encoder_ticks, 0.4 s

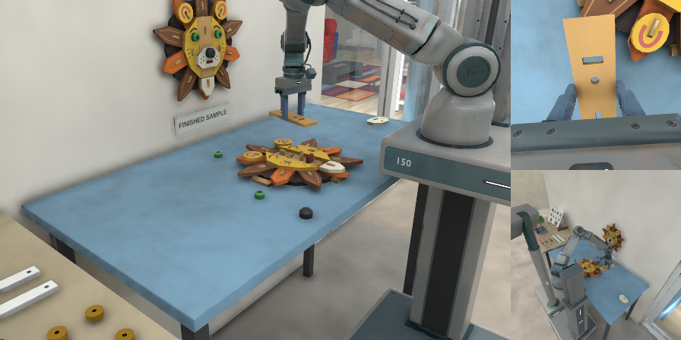R joints 58 58 -59 103 60 57 141, -20 -509 907, -1 0 -100, 97 -26 -1, 54. Torso joints 571. Base. Camera 1110 276 1302, -71 -59 -39, -64 77 -1
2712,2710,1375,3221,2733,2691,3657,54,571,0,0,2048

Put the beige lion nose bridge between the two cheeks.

2517,2629,1366,3411,2749,2606,3615,44,571,0,0,2048
